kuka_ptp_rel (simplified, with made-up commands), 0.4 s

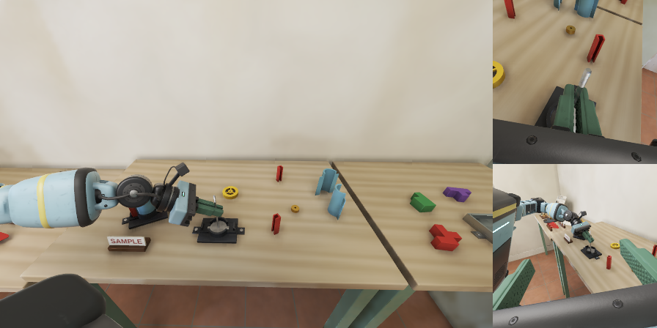R joints 60 35 11 112 -55 90 -40, 417 -241 308, -1 100 -7, 99 2 14, 110. L joints 90 83 -78 122 -73 23 -32, 485 265 87, 52 -68 -51, -79 -61 0, 5. Torso joints 409. Base. Head 25 33. Camera 192 38 475, 76 36 -54, 43 -90 0

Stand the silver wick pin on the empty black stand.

L: PTP_REL {A1 0.02, A2 0.05, A3 -0.02, A4 0.10, A5 -0.08, A6 0.04, A7 0.10}
L: GRIP(29.7)
